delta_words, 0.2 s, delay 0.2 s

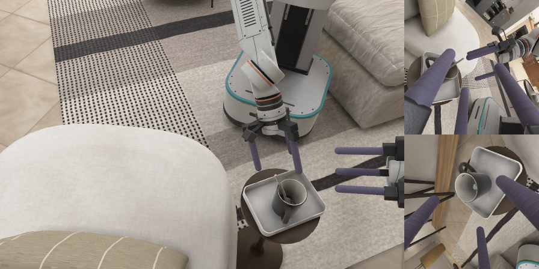R 208 682 416, 28 80 -53, -95 29 -6, 111. L 313 606 347, -91 33 24, -15 -81 56, 80. Camera 1351, 0 80 60, 100 0 0

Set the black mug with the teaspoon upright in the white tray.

R left 6 up 30 away 11 tipaway 0 L right 0
